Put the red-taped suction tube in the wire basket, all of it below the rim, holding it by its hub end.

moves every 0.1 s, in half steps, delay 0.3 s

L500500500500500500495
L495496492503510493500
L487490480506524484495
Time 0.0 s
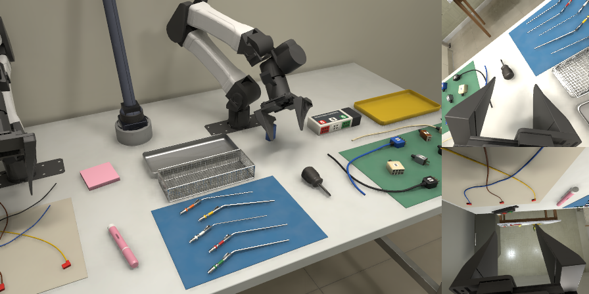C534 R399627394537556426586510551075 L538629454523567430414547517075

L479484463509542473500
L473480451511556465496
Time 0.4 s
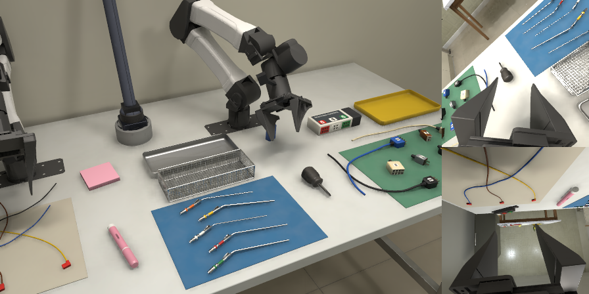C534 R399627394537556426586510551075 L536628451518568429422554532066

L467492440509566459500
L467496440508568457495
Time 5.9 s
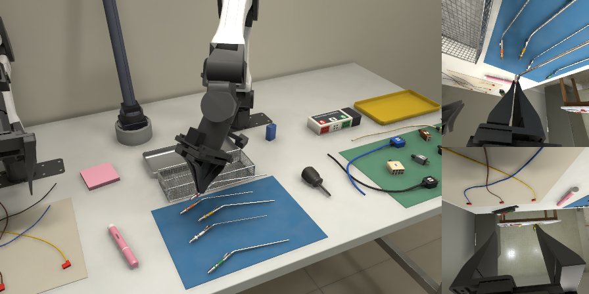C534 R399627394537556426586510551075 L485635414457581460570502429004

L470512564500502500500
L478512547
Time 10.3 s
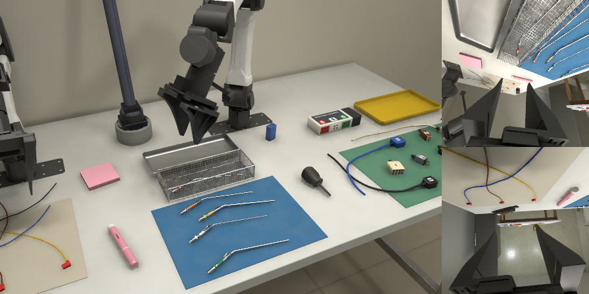C534 R399627394537556426586510551075 L480622438457582462568502427049

hold
hold
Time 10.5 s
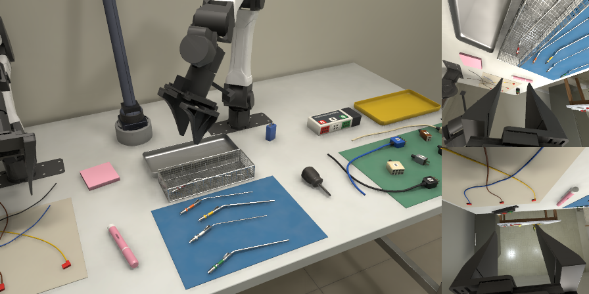C534 R399627394537556426586510551075 L480622438457582462568502427049

done
